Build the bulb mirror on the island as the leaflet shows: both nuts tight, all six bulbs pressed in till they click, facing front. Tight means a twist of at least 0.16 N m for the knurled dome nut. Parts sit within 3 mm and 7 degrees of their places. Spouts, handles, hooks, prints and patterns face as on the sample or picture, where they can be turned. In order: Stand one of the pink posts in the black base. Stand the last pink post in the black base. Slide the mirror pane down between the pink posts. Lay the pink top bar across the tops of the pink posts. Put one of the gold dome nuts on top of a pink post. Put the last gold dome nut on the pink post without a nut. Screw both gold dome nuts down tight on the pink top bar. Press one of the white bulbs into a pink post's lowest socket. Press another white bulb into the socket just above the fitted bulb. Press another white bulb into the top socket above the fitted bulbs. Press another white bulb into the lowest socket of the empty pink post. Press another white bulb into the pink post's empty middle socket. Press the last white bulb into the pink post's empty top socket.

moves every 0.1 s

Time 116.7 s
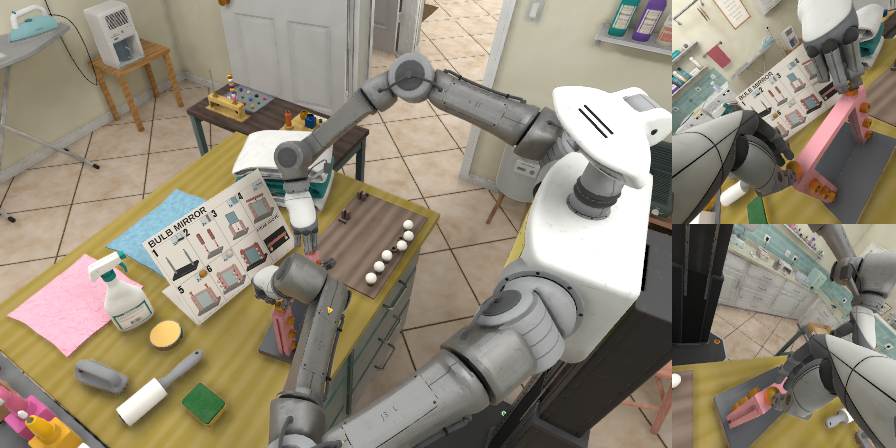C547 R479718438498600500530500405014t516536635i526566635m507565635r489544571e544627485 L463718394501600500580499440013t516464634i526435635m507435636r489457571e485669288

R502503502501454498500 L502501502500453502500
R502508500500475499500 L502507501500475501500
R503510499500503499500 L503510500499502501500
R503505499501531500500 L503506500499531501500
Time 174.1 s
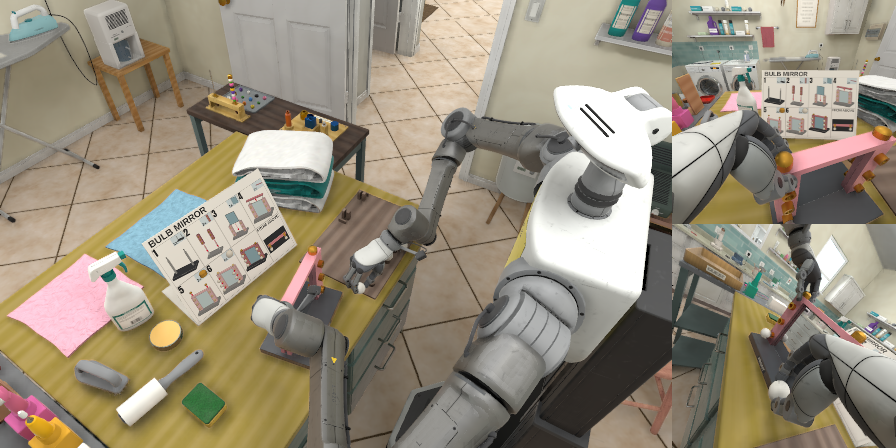C547 R513756431477597491415475454023t515530634i525569635m505569635r489546560e591686519 L464729396519584551593501464024t515471633i525431635m505431635r489453560e500685274

R487497472514491510500t503541481i497478491e463501482 Lt504458481
R488497471513491510500t503541481e464502480 Lt504458481
R487496472513490509500t503541482e465500479 Lt504458481
R487497472514490509500t503540482e466501477 Lt504458481
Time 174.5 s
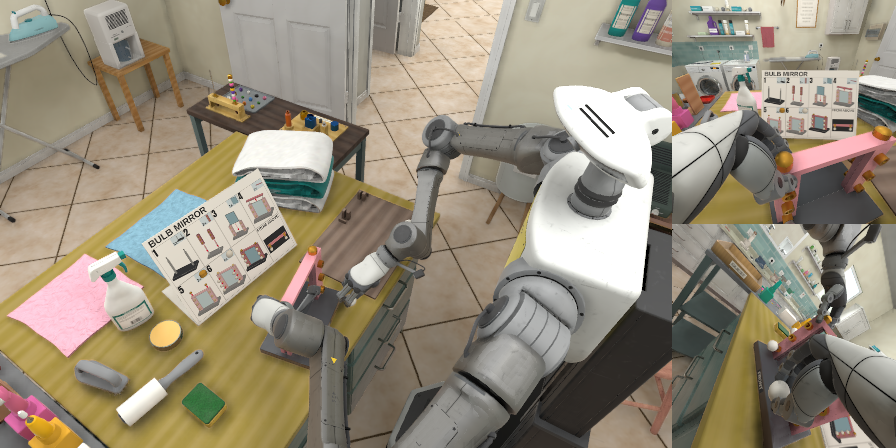C547 R506755419463593506426474438023t515530634i526569635m505569635r489546560e576686511 L464729396519584551593501464024t515471633i525431635m505431635r489453560e500685274

R487497472514491509500t503540481e466500475 Lt503458481i498522491
R488497472513491509500t503541481e467498474 Lt503458481
R488497472514490510500t503541481 Lt503458481m500521489
R488497473514490510500t502540482 Lt503458482i497522492
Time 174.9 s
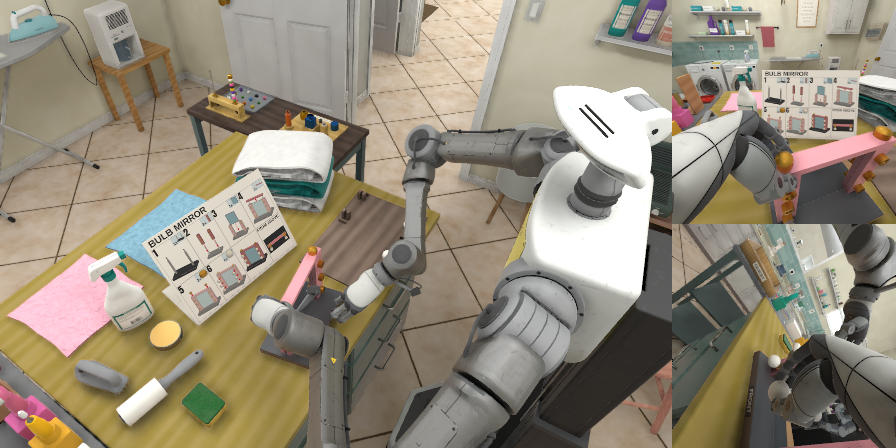C547 R500754408449584518439479424023t515530633i526569635m505569635r489546560e562686500 L464729395519584551593500464024t515471633i526432635m505431635r489453560e500685274

R488498473513491509500t502540482 Lt504458482
R488497473513491509500t502540482e472494470 Lt504458482
R488498473514490509500t502540482e472492469 Lt504458481
R487497473514490510500t502540482e475493468 Lt504458481
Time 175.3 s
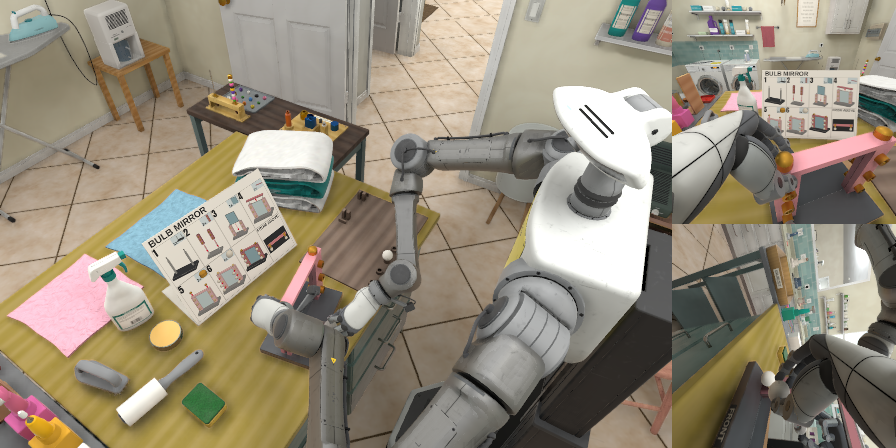C547 R494753396435572525453488413023t515530633i526569635m505569635r489546560e551684487 L464729395520584551593500464024t515471634i527432635m504431635r489453560e500685274

R487498474513491509500t502540482e478494468 Lt504458481
R484498477512491509500t502540482e481493471 Lt504458481
R481498482511492508500t502540482e484492475 Lt504458481
R482498491507495505500t501540482e489493484 Lt504458481i495522491
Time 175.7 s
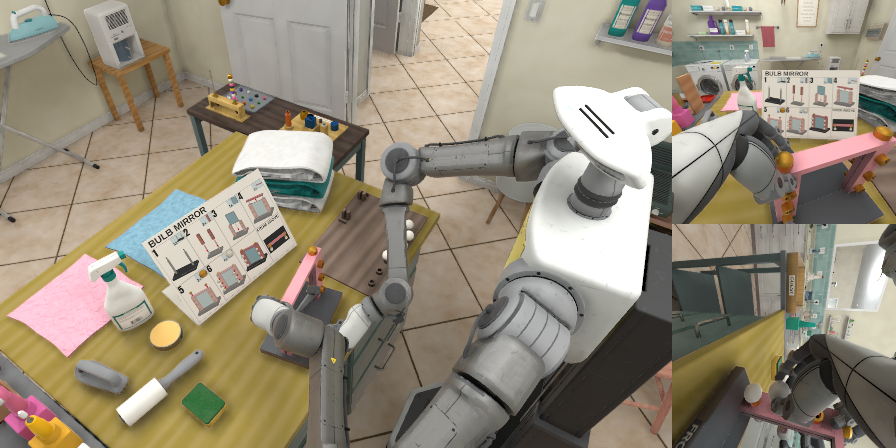C547 R485752387424558528464498407023t515530633i526569635m505569635r489546560e543681474 L464729395520584551593500464024t515471634i527432635m504431635r489453560e500685274

R485498499503498502500t501540482 Lt504458481
R492499503t501540482 Lt504458481
Rt501540482 Lt504458481
Rt501540482 Lt504458481
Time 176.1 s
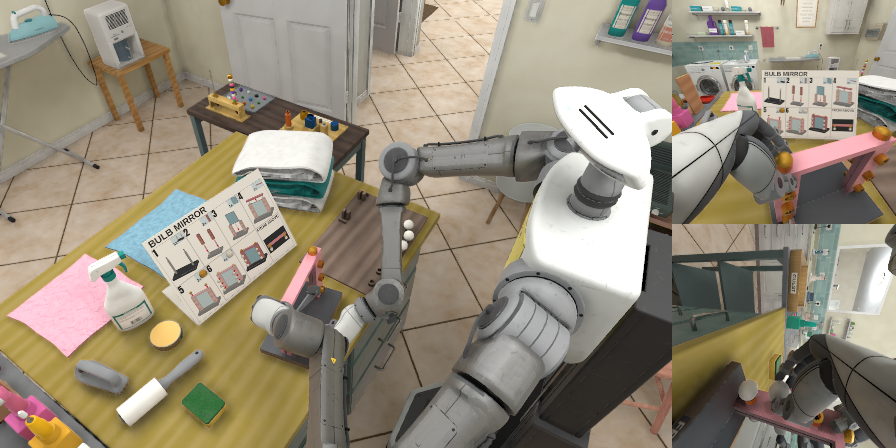C547 R482752388423557528465499406023t515530633i526569635m505569635r489546560e541680473 L464729395520584551593501463024t515471634i525432635m504432635r489453560e500685274

R501499500t501540482 Lt504458481
Rt501540482 Lt504458481
R498499501500499500500t501540482 Lt504458481
R495498502501499500500t500540482 Lt504458481
R493498503t500540482 Lt504458481
